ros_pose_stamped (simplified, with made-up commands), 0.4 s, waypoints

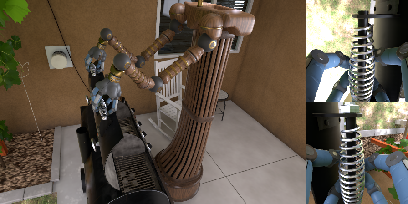R 854 -16 1556, 46 -1 -89, 63 -71 33, 42, tips 0 -41 176, 21 1 172, 1 20 172, -36 -1 175. L 855 491 1555, 45 0 -89, -63 -71 -32, 41, tips 0 40 175, 20 -1 172, 1 -21 172, -35 1 175. Camera 909 1401 2169, -31 -79 -53, -94 33 5
right_pose: {position: {x: 0.8539, y: -0.0162, z: 1.5562}, orientation: {x: 0.898, y: 0.372, z: 0.215, w: 0.093}}
right_gripper: {position: 0.0417}
right_thumb: {thumb_x: 0.0000, thumb_y: -0.0410, thumb_z: 0.1758}
right_index: {index_x: 0.0208, index_y: 0.0008, index_z: 0.1720}
right_middle: {middle_x: 0.0012, middle_y: 0.0203, middle_z: 0.1722}
right_ring: {ring_x: -0.0361, ring_y: -0.0013, ring_z: 0.1752}
left_pose: {position: {x: 0.8547, y: 0.4914, z: 1.5553}, orientation: {x: -0.899, y: 0.372, z: -0.215, w: 0.088}}
left_gripper: {position: 0.0411}
left_thumb: {thumb_x: 0.0000, thumb_y: 0.0401, thumb_z: 0.1755}
left_index: {index_x: 0.0205, index_y: -0.0009, index_z: 0.1722}
left_middle: {middle_x: 0.0010, middle_y: -0.0206, middle_z: 0.1722}
left_ring: {ring_x: -0.0350, ring_y: 0.0009, ring_z: 0.1751}

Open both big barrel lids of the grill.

right_pose: {position: {x: 0.8649, y: -0.0158, z: 1.5729}, orientation: {x: 0.897, y: 0.370, z: 0.222, w: 0.093}}
right_gripper: {position: 0.0618}
right_thumb: {thumb_x: 0.0000, thumb_y: -0.0507, thumb_z: 0.1779}
right_index: {index_x: 0.0320, index_y: -0.0007, index_z: 0.1761}
right_middle: {middle_x: -0.0005, middle_y: 0.0317, middle_z: 0.1764}
right_ring: {ring_x: -0.0455, ring_y: 0.0021, ring_z: 0.1774}
left_pose: {position: {x: 0.8654, y: 0.4901, z: 1.5745}, orientation: {x: -0.898, y: 0.370, z: -0.222, w: 0.089}}
left_gripper: {position: 0.0606}
left_thumb: {thumb_x: 0.0000, thumb_y: 0.0495, thumb_z: 0.1782}
left_index: {index_x: 0.0312, index_y: -0.0001, index_z: 0.1764}
left_middle: {middle_x: 0.0002, middle_y: -0.0314, middle_z: 0.1764}
left_ring: {ring_x: -0.0444, ring_y: -0.0012, ring_z: 0.1771}
